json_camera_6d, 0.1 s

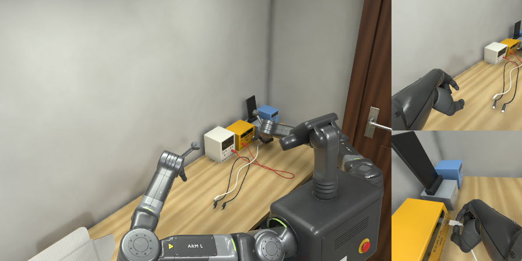R 315 48 1779, -46 48 75, 75 -24 62, 1, tips 17 34 106, 18 57 108, 7 44 63, -10 42 56, -22 41 51. L -53 166 1245, 34 63 69, 53 48 -70, 14, tips 15 -27 124, 16 -68 126, 7 -43 74, -10 -40 66, -21 -39 60. Base. Camera 1012, -7 -85 -52
{"right": {"position": [0.315, 0.048, 1.779], "rotation": [-0.471, -0.846, 0.249, 0.751, -0.236, 0.616], "gripper": 0.001, "thumb": [0.017, 0.034, 0.106], "index": [0.018, 0.057, 0.108], "middle": [0.007, 0.044, 0.063], "ring": [-0.010, 0.042, 0.056], "little": [-0.022, 0.041, 0.051]}, "left": {"position": [-0.053, 0.166, 1.245], "rotation": [0.778, -0.606, 0.167, 0.526, 0.483, -0.700], "gripper": 0.014, "thumb": [0.015, -0.027, 0.124], "index": [0.016, -0.068, 0.126], "middle": [0.007, -0.043, 0.074], "ring": [-0.010, -0.040, 0.066], "little": [-0.021, -0.039, 0.060]}, "base": [0.000, 0.000, 0.000]}

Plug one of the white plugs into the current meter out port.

{"right": {"position": [0.313, 0.047, 1.779], "rotation": [-0.422, -0.854, 0.304, 0.757, -0.148, 0.637], "gripper": 0.001, "thumb": [0.019, 0.046, 0.100], "index": [0.021, 0.045, 0.102], "middle": [0.007, 0.044, 0.063], "ring": [-0.011, 0.042, 0.056], "little": [-0.021, 0.041, 0.051]}, "left": {"position": [-0.053, 0.166, 1.245], "rotation": [0.778, -0.606, 0.167, 0.526, 0.482, -0.700], "gripper": 0.014, "thumb": [0.015, -0.026, 0.124], "index": [0.015, -0.068, 0.126], "middle": [0.006, -0.044, 0.074], "ring": [-0.010, -0.040, 0.066], "little": [-0.021, -0.039, 0.060]}, "base": [0.000, 0.000, 0.000]}
